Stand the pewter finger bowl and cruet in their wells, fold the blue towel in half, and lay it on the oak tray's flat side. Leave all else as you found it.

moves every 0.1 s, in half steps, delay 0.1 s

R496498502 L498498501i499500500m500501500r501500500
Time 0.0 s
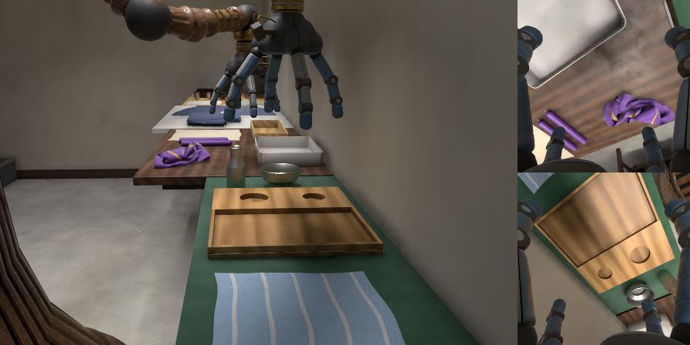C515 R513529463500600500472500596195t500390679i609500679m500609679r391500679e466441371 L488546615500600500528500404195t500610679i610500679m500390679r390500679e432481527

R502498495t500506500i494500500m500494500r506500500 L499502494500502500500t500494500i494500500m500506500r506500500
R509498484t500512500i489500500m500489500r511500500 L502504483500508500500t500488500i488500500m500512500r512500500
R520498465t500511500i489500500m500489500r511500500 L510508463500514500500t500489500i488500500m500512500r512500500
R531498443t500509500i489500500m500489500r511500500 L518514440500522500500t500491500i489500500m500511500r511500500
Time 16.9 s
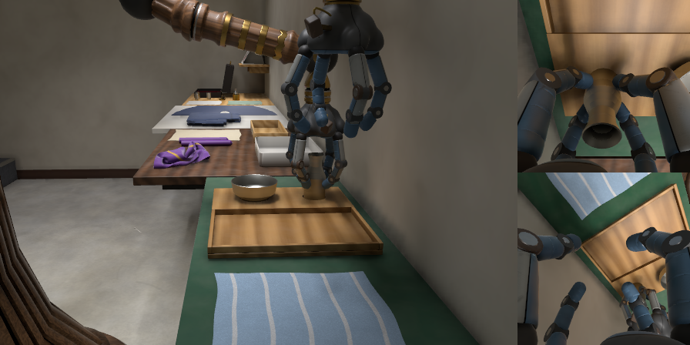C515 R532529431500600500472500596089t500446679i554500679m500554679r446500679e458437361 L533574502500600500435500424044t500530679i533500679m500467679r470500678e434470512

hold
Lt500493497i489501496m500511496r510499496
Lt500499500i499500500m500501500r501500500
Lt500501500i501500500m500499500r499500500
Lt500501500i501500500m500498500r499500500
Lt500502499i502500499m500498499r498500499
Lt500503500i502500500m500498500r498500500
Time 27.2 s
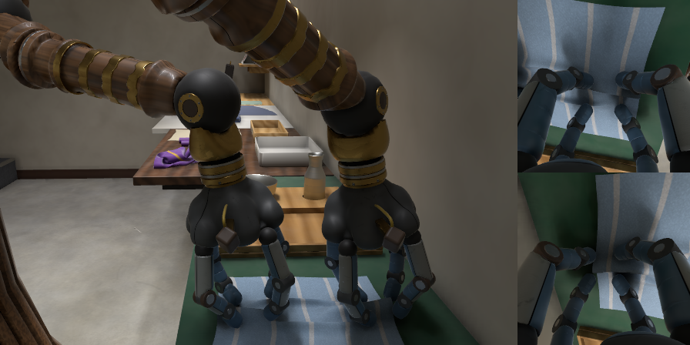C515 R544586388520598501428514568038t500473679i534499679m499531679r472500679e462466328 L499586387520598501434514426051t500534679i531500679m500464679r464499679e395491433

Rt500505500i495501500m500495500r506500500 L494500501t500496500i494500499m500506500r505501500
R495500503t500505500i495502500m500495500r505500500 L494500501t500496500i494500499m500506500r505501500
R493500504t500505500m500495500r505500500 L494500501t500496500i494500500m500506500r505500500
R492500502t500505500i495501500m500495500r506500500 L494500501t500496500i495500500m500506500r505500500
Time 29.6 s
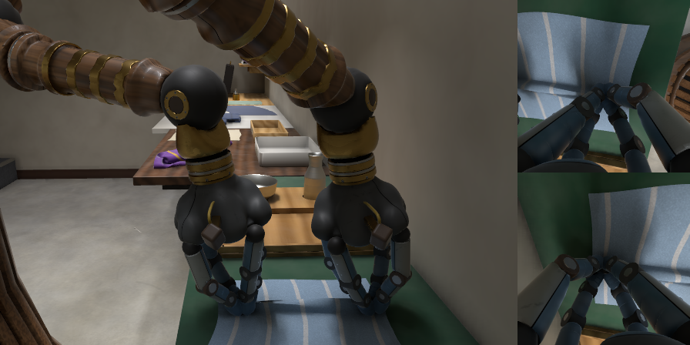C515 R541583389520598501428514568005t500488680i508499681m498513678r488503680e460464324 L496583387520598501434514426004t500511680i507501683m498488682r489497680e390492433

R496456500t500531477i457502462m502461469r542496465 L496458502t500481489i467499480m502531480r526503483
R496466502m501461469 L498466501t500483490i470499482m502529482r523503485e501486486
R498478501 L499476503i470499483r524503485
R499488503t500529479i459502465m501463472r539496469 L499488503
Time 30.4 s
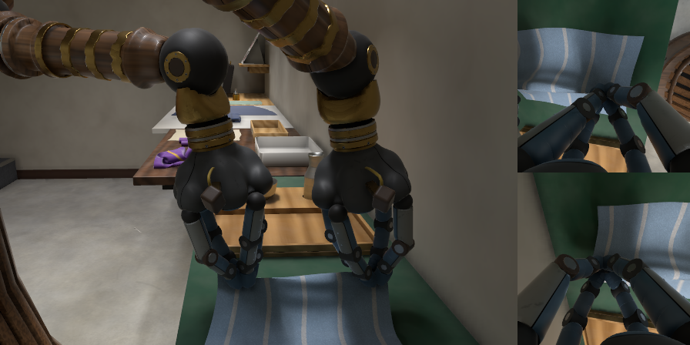C515 R541574388520598501428514568006t500488680i509498681m499513678r489504679e460460321 L496574387520598501434514426005t500511680i508501683m498487683r489497680e388490431

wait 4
R498488505e508490502 L498490505
R499478512 L499480512
R502466521 L500466521
R503454530 L501456531
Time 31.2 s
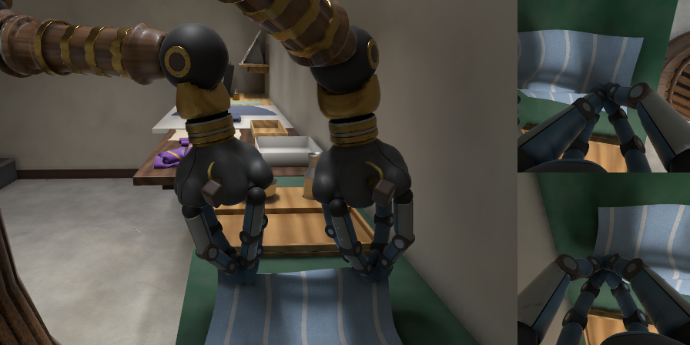C515 R541571390520598501428514568006t500488680i509498681m499513678r489504679e462458321 L496571388520598501434514426005t500511680i508501683m498487683r489497680e386490431

R505448543 L504450541t500481489i468499481m502531480r526503484
R504450554500498500500 L505452552500498500500t500478486i463499477m502535476r530503480
R506460567500496500500 L507460564500496500500t500475484i459499473m502539472r534503476
R508470575 L509470572501496502500t500473481i455499468m502543468r537503472e503506505
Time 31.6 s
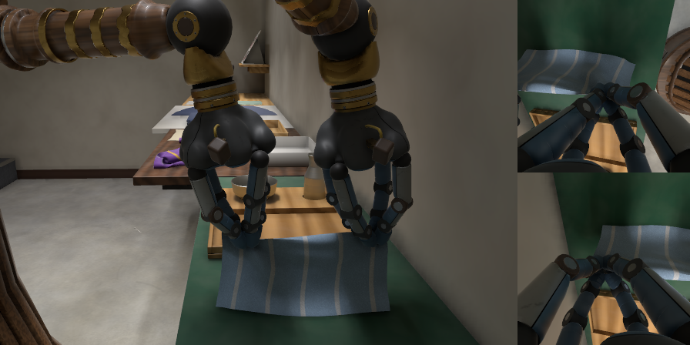C515 R542561400520598501427514567006t500488680i509498681m499513678r489504679e467454326 L497561398520598500435514426004t500511680i508501683m498487683r489497680e384492433

R509482586500496500500 L510484578t500470479i451499464m502546464r540503468e506508508
R510494587 L510494583501498502500t500468477i448500459m499546462r543503464e507516517
R507502589500498500500 L505504586500496500500m499546461e504522525
R502508589 L501510588t500473481i454500467m499540469r537503471e502524529
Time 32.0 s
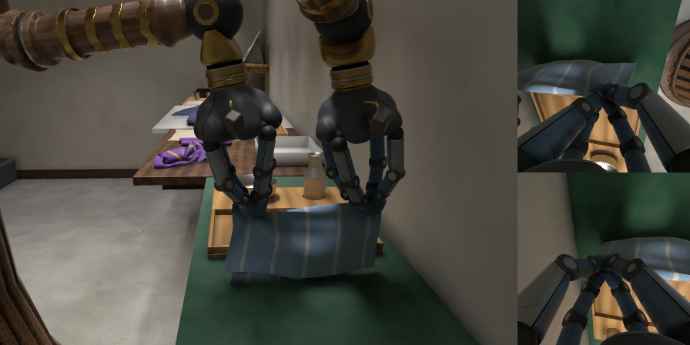C515 R545558419519598502426514565006t500488680i509498681m500513678r489504679e476455339 L500558416520598501436513424000t500510680i507500683m501490681r489497680e383497437

R496514586 L496514586t500479486i463500476m499532477r530503479
R493518585e525516568 L492518583t500483490i470499483m499526484r523503486
R491520582e522514567 L491522582t500483490
R491522577 L492524579503500501500
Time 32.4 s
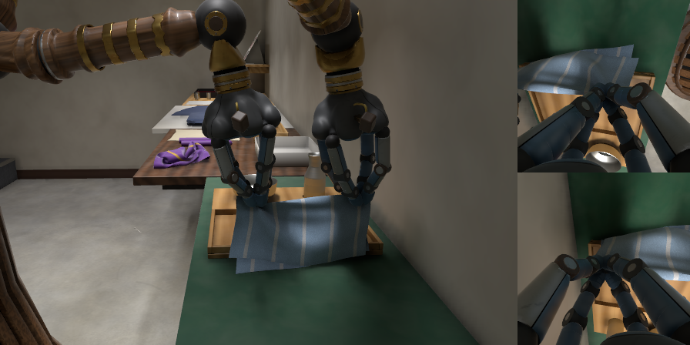C515 R544562438519598501425514565006t500488680i509498681m500513678r489504679e482459354 L499562435520598501437514424002t500511680i508501683m501490681r489497680e381503446

R493526572 L492528570
R493530567 L492532566
R494532560 L492532561
R493532556 L492532557
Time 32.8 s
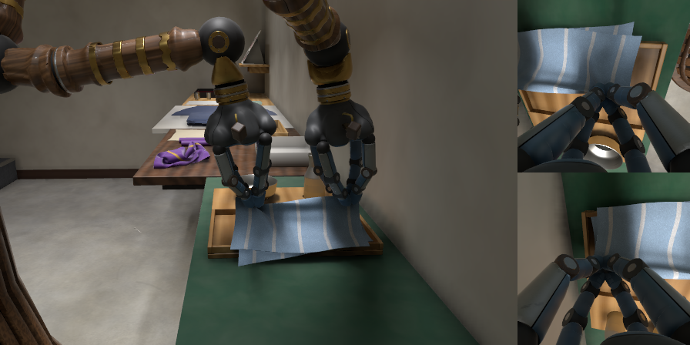C515 R543568454519598501425514565006t500488680i509498681m500513678r489504679e483464368 L498569450520598502437514424002t500511680i508501683m501490682r489497680e379509454

R496530548 L492532549
R496530543e502512551 L493530542
R496528536 L493528533e502506512
R497526529t500518489i474502482m500478486r524496484 L494526531e501494493
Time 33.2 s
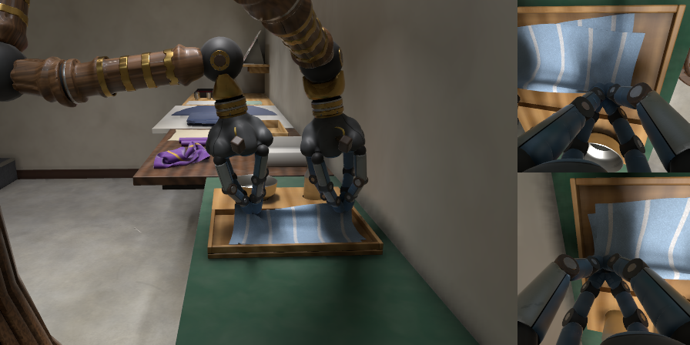C515 R542576464519598501425514565006t500488680i509498681m500513678r489504679e484467379 L497576460520598502436514424002t500511680i508501683m501489682r489497680e378512459

R499522523t500517490i475502483m500479488r522496486 L494524526t500480488i465499479m499531480r528503482e503486476
R498520522i476502484m500480488 L495522521t500477485i461499474m499535475r532503477e506484469
R498514517 L494516514t500474483i456499470m499539471r535503474e507484471
R498508510 L494508510t500472480i452499465m499542467r539503470e507488478
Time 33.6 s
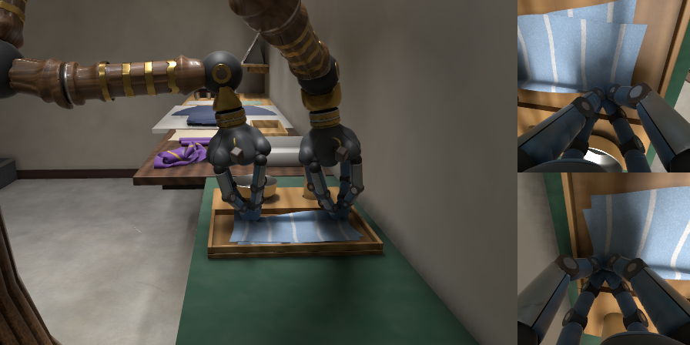C515 R542581469519598501425514565006t500488680i509498681m500513678r489504679e483469386 L496581466520598502436514424002t500511680i508501683m501490681r489497680e378508454

Rt500518489i474502482m500478487r524496485 L496502505t500469478i449499461m499545463r542503466e508494489
Rt500521487i470501478m500474483r528496481 Lt500468477i447499459m499547461r543503464
Rt500524484i466502474m500470479r531496477
Rt500527482i462502470m500467476r535496473
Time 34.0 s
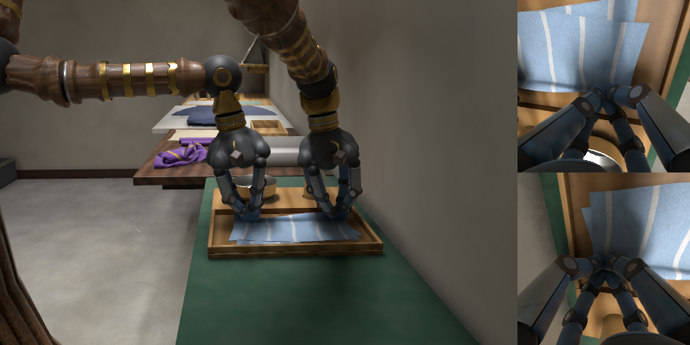C515 R542582470519598502425514565005t500488680i509498681m500513678r489504679e483469386 L496582466520598502437514424001t500511680i508501683m501490681r489497680e378508453

Rt500527481i461502469m500466475r536496472 Lt500469477i449499461m499546461
Rt500517487i474502479m500477483r524496481 Lt500481485i463499474m499532474r530503476e508492489
R501496502t500493498i501502493m500500495r499496494 Lt500503495i493499490m499501494r500503494e508488482
Rt500483500i520502498m500517501r481496500 L496498500t500516499i521499496m499480498r479503501
Rt500483501i524502500m500520503r478496502 Lt500520500i526499496m499473501r478502500
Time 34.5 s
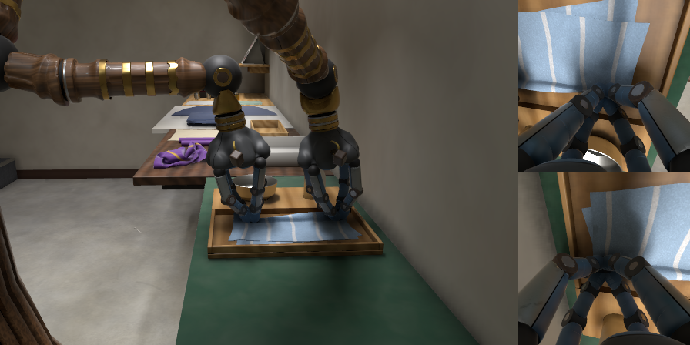C515 R542582470519598502425514565009t500485678i511498678m500514675r488503676e483469386 L496582466520598502437514424005t500513677i508501681m500489678r488498677e378506450

Rt500484501i523501502m500520504r479498504 Lt500519502i528499499m500477501r479502502
Rt500493500i510500502m500508502r491500502 Lt500508501i513500501m500490500r491500500
Rt500498500i502500501r498500500 Li503500501m500499500r498500501
Rm500499500 Lt500499500m500502500r501500500
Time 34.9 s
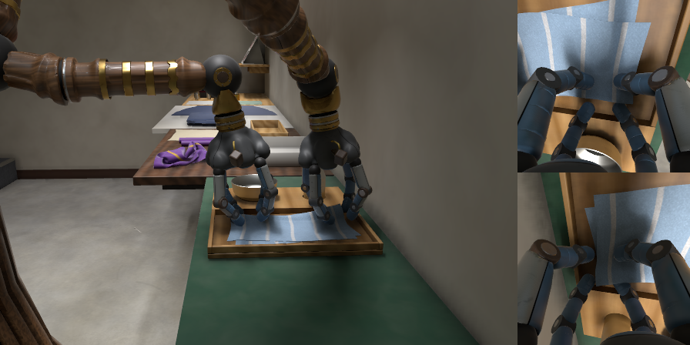C515 R542582470520598502425514565046t500468679i534500679m500533679r467500679e483469386 L496582466520598502437514424047t500533679i533500678m500466679r467500679e378506450

R496496502 L498496501e510492488
R496492502 L498494501e511486478
R497484499 L497484499e511482474
R498474496 L497474499e511478469
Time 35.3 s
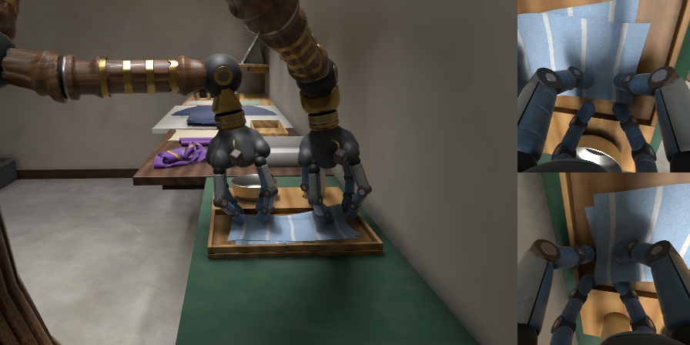C515 R542581470520598502425514565045t500468679i532500679m500533679r468500679e483468385 L496581466520598502436514424045t500532679i532500679m500468679r468500679e379503446

R498458496 L498460496e513470461
R499446494 L497446495e512474467
R497436486 L495434487
R490428478 L492430477
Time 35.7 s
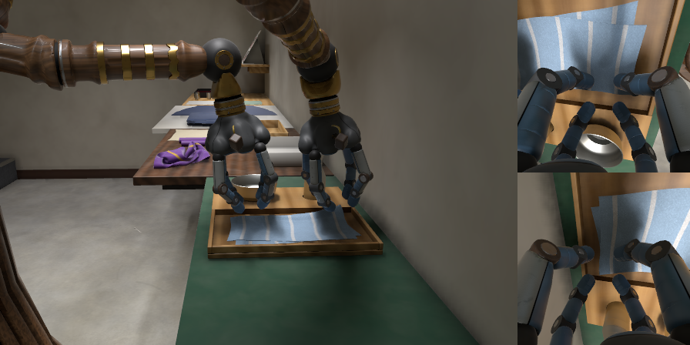C515 R542571469520598502425514565045t500468679i532500679m500532679r468500679e485463379 L496571465520598502436514424045t500532679i532500679m500468679r468500679e380498439

R487426466 L487428464
R484426454 L483428455
R481434451e503466442 L482432453
R483442455 L482442458
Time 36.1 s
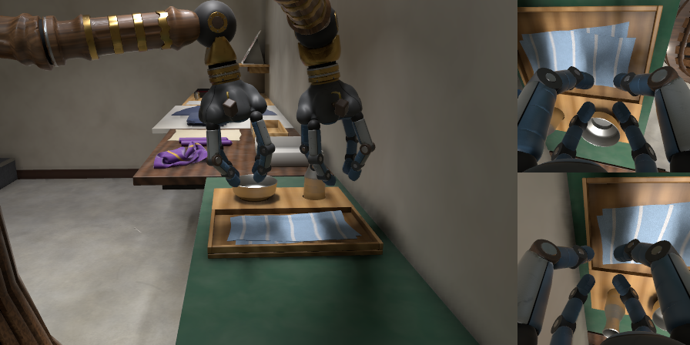C515 R540555460521598502425514565045t500468679i532500679m500532679r468500679e486456364 L493555456520598502437514424045t500532679i532500679m500468679r468500679e376492432

R486458469 L488458468
R491474482 L493474483
R494488494 L496488493
R498496501 L497496499
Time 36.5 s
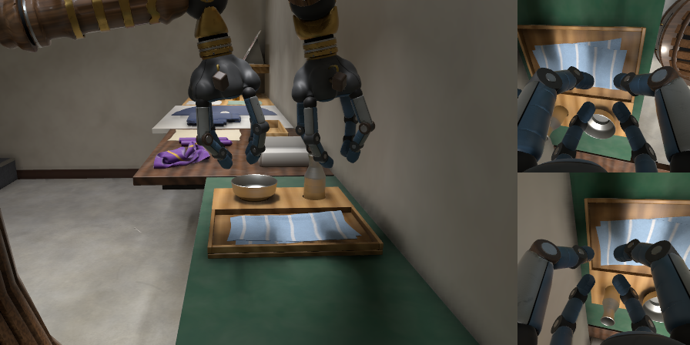C515 R537547453520598502425514565045t500468679i532500679m500532679r468500679e486453358 L491547450520598502437514424045t500532679i532500679m500468679r468500679e375489429

hold
hold
hold
hold
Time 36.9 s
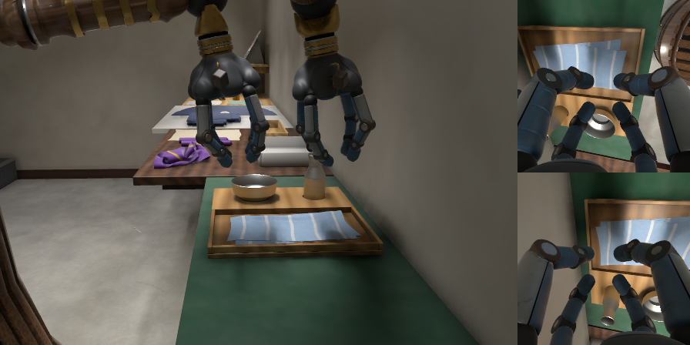C515 R537547453520598502425514565045t500468679i532500679m500532679r468500679e486453358 L491547450520598502437514424045t500532679i532500679m500468679r468500679e375489429

hold
R498498501 L498500501
hold
hold
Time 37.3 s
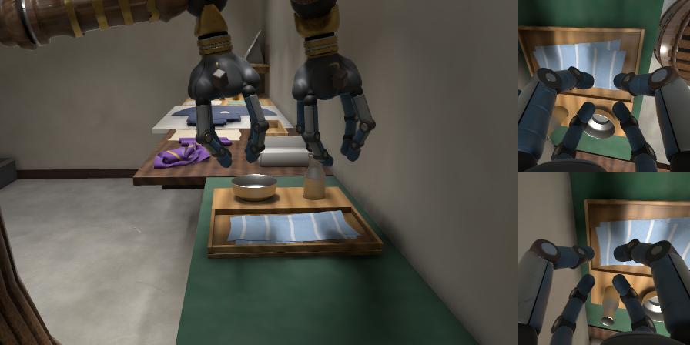C515 R537547453520598502425514565045t500468679i532500679m500532679r468500679e486453358 L491547449520598502437514424045t500532679i532500679m500468679r468500679e375489429

hold
hold
hold
hold
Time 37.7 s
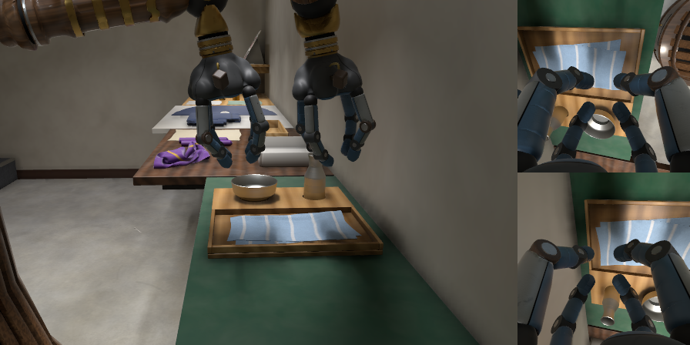C515 R537547453520598502425514565045t500468679i532500679m500532679r468500679e486453358 L491547449520598502437514424045t500532679i532500679m500468679r468500679e375489429

done
